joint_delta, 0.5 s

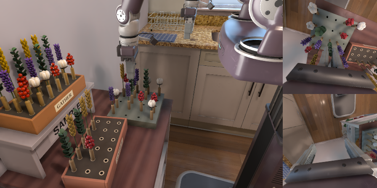R joints 26 5 32 126 0 17 -27, 285 -301 247, 0 0 -100, 0 100 0, 94. L joints -18 39 25 88 0 28 28, 454 63 169, -1 0 -100, -19 98 1, 14. Torso joints 915. Base. Camera 196 694 511, 27 -80 -54, -95 -32 -1

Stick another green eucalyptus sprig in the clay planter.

R500500500500500500499500 L500465490518500527500498 B500500500
